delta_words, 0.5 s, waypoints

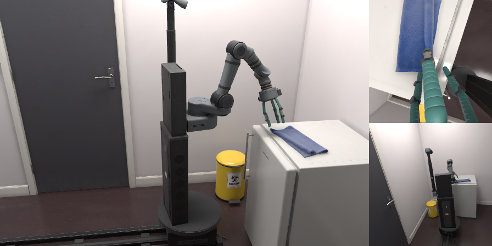R 529 749 1752, 28 88 -37, -42 -24 -88, 76. Base. Camera 1678, 0 39 92, 100 1 0

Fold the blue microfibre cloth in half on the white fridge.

R left 4 down 10 away 4 tipaway 0 close 24 B500500500
